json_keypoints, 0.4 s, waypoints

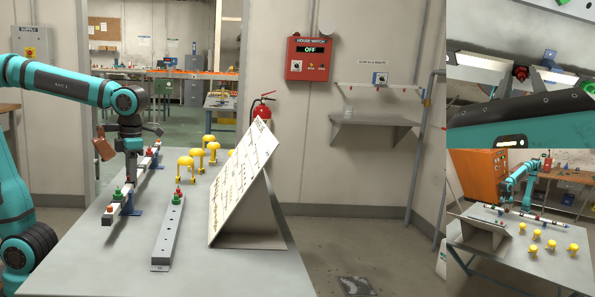R 427 -5 91, 0 0 -100, 59 -81 0, 36. Camera 864 -1007 446, -16 96 -24, 98 17 4
{"arm": {"points": [427.2, -4.8, 210.9, 410.8, 17.8, 91.0, 443.3, -27.2, 90.9]}}

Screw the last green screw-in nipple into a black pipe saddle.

{"arm": {"points": [428.1, -5.8, 222.6, 411.7, 17.1, 102.7, 444.0, -28.1, 102.5]}}
